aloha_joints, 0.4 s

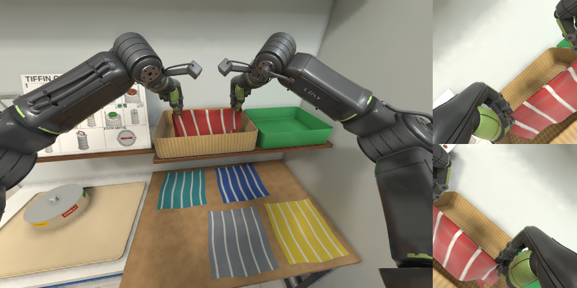R joints 105 38 -71 92 -116 81 -134, 595 -154 1275, 27 4 -96, 96 11 27, 0, tips 15 32 123, 23 44 123, 6 42 123, -10 43 56, -22 42 51. L joints 104 23 -71 87 59 -84 52, 596 47 1272, 26 -3 -96, -95 15 -27, 0, tips 20 -38 123, 23 -53 124, 6 -44 124, -10 -43 56, -22 -42 51. Torso joints 469. Base. Head -9 34. Camera 112 -14 1455, 81 -12 -57, -15 -99 0
[1.816, 0.395, -1.233, 1.511, 1.024, -1.471, 0.904, 0.00, 0.020, -0.038, 0.123, 0.023, -0.053, 0.124, 0.006, -0.044, 0.124, -0.010, -0.043, 0.056, -0.022, -0.042, 0.051, 1.829, 0.666, -1.244, 1.610, -2.021, 1.407, -2.338, 0.00, 0.015, 0.032, 0.123, 0.023, 0.044, 0.123, 0.006, 0.042, 0.123, -0.010, 0.043, 0.056, -0.022, 0.042, 0.051, 0.469, 0.000, 0.000, 0.000, -0.149, 0.602]

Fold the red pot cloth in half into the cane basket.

[1.770, 0.417, -1.270, 1.551, 1.012, -1.446, 0.937, 0.00, 0.019, -0.061, 0.112, 0.020, -0.042, 0.119, 0.004, -0.033, 0.117, -0.011, -0.043, 0.056, -0.021, -0.041, 0.052, 1.773, 0.686, -1.264, 1.651, -2.039, 1.384, -2.309, 0.00, 0.018, 0.057, 0.113, 0.019, 0.033, 0.118, 0.004, 0.033, 0.116, -0.010, 0.042, 0.056, -0.021, 0.041, 0.052, 0.469, 0.000, 0.000, 0.000, -0.150, 0.602]
